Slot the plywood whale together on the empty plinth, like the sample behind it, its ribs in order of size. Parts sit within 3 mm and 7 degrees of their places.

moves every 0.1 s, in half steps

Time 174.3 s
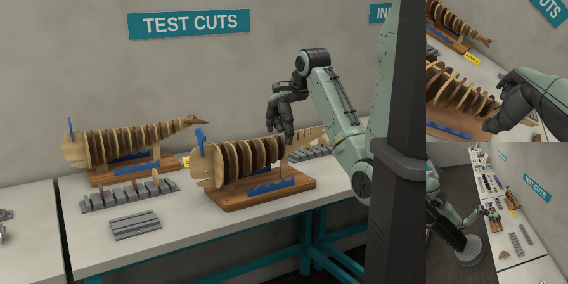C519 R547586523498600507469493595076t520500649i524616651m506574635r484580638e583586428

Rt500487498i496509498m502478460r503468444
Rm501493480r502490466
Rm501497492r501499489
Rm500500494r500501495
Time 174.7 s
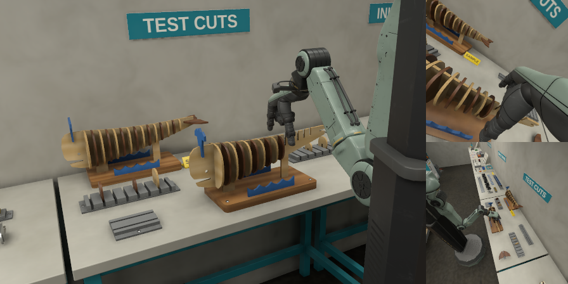C519 R547586522498600507469493595081t519488648i520623649m508552595r487548584e583586428

Rm500500495
hold
Rr500500499
hold
R490492501t500508501i499496501
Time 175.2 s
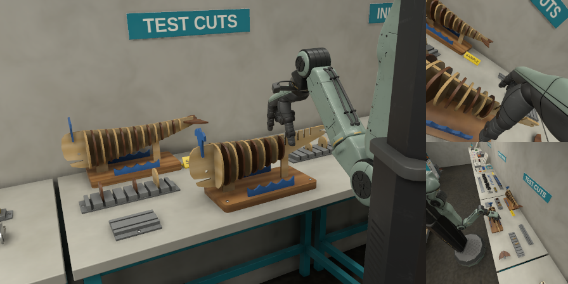C519 R547586522498600507469493595081t519487647i520623649m508552590r487549580e583586428

R472480500t500511501i499493501
R446468501t500513501i500491501
R423460502t500511500i500493499
R409458503502498499500t500511500
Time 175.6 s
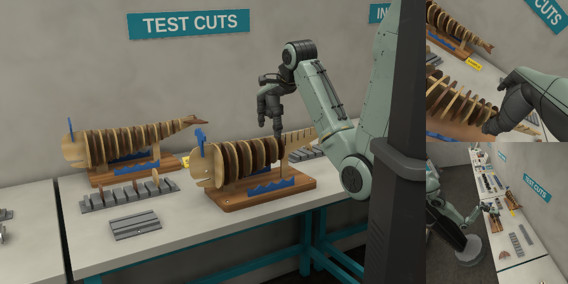C519 R536580523499600507469493595061t520502649i520610652m508552590r487549580e578584435

R402462504502496499500t500505500i500499498
R399470504500496500500t500504500i500497499
R396474504500496500500i500496500
R395480505500496500500i500496500
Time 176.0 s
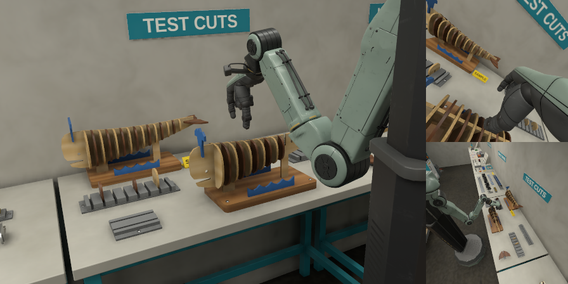C519 R514573524500600508467493594052t520508649i520607650m508552590r487549580e565580445

R395484505502496499500i500499500
R395488505502496499500t500505500i500495500m500500499r500500499
R393492506500496500500t500501500i500499500m501500500
R396496506500496500500t500502500i500499500m501500500
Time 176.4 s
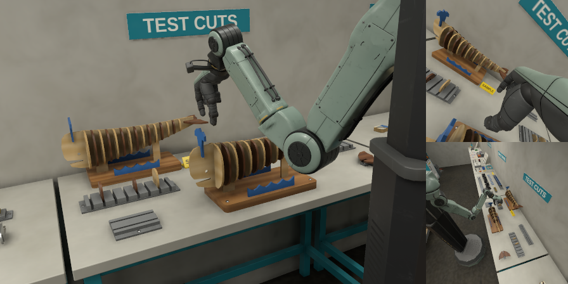C519 R490570525501600508464493593047t520511649i520603650m508552589r487549579e550573451

R396502506503494500500t500498500m500500501
R395512505503494500500i500499500m499500500r500500501
R398524502
R406540500501496502500
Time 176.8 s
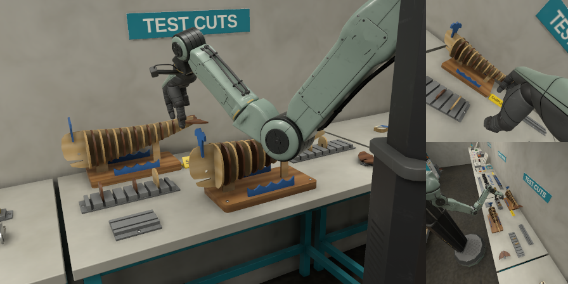C519 R467573526503600508461493592049t520510649i520603650m508552590r487548580e538566453

R415558498503496500500
R432576497502496499500
R450590493
R470594492501498502500
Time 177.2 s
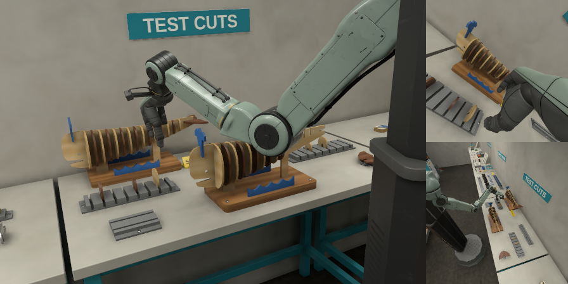C519 R451588525504600509459494591049t520510649i520603650m508552589r487549580e533563451

R485588492
R498568494
R503546495501498502500
R503528497
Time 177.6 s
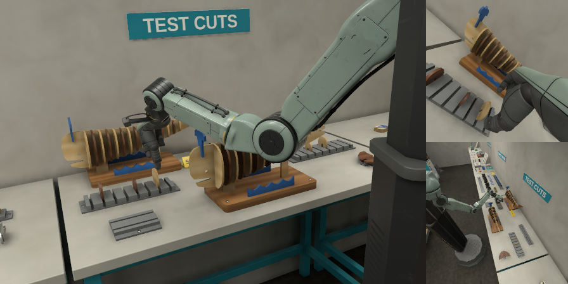C519 R449603524504599509458493590049t520510649i520603650m508552589r487549580e535566448

R503514500
R503508500
hold
hold
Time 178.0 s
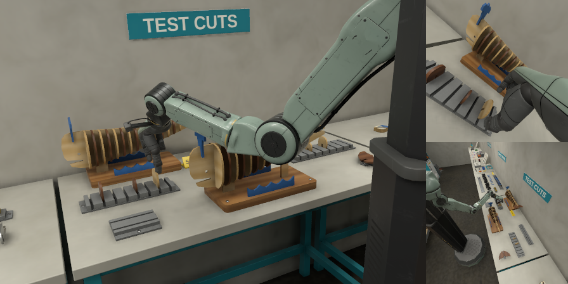C519 R449606524504599510457493590049t520510649i520603650m508552589r487549580e536567448

hold
R500532500498500501500t500504500i500497500
R500560500t500507500i500494500
R503556500t500510500i500491500
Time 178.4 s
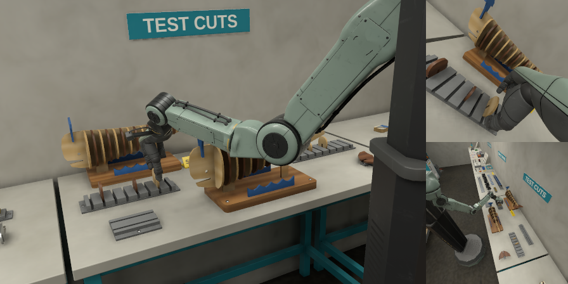C519 R449614523503600509457494590042t520514649i520598650m508552589r487549580e536567448

R503532500t500511500i500490500
R502514499t500505500
Rt500505499i501493499m500500499r500500499
R500500500t501514498i502485498m500500497r500500496
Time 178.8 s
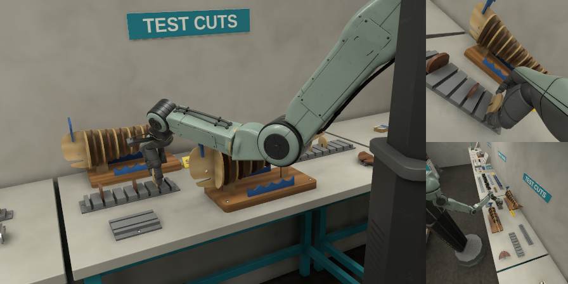C519 R449617523503600509457493590032t520521649i520591650m508552589r487549580e537568447

Rt502523495i503477495m500500496
Rt502524495i503477495m500500496r500500496
Rt502526494i503475494m500500496r500500497
Rm501500496r500500497
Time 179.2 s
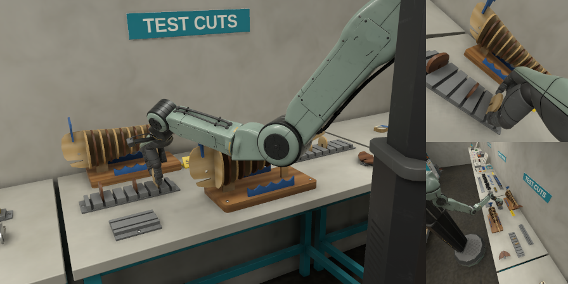C519 R449617523503600509457493590030t520522648i520590650m508552583r487549574e537568447

Rm501500496r500500497
Rm500500496r500501497
hold
R500498500t502525495m500500497r500501497
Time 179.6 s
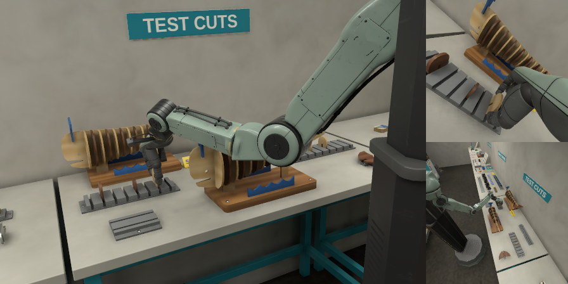C519 R449617524503600509457493590030t520522648i520590650m508552579r487550571e537568447

R500492500
R500486500m500501498r500501497
R500480500
R503474500
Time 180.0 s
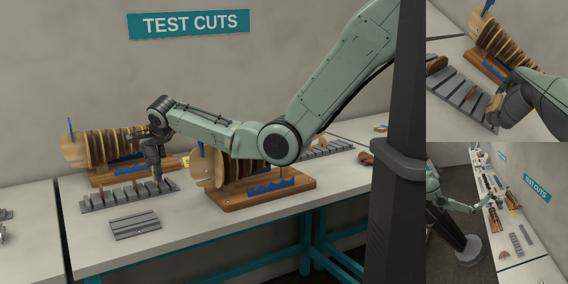C519 R449613524503600509457493590030t520522648i520590650m508553577r487551568e537567447

R520466502
R541456502
R564444504
R579436504
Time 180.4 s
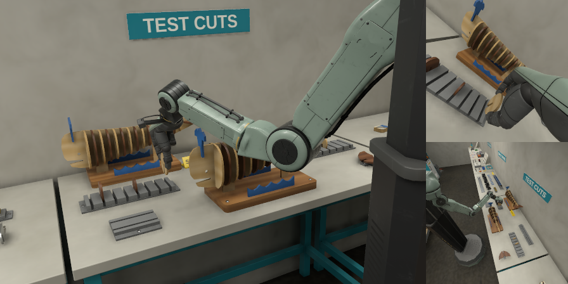C519 R459602524502600509457493590030t520522648i520590650m508553577r487551568e542571447

R586436506
R590440508
R591446510
R594452510
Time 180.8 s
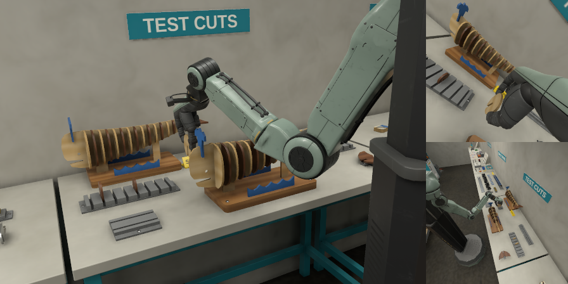C519 R479589526502600509457492590030t520522648i520590650m508553576r487551568e551575446

R598454512
R600458513
R601462515
R602466516
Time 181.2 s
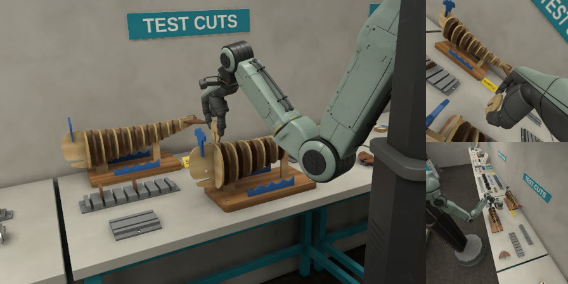C519 R501580528502600509457492590030t520522648i520590650m508553576r487551568e560578446

R604470515
R605470514
R606472511
R604476509
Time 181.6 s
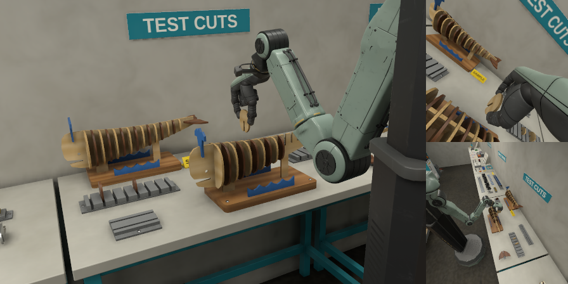C519 R524574531502600509457493590030t520522648i520590650m508553576r487551568e568580447

R606482505
R605486498
R595496489
R575506481
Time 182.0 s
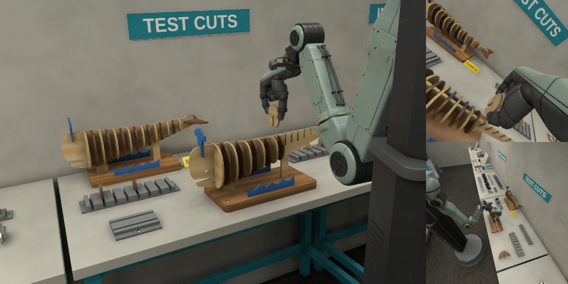C519 R546572529502600509457493590030t520522648i520590650m508553576r487551568e577581446

R549512480
R524512482
R509510489
R503506495
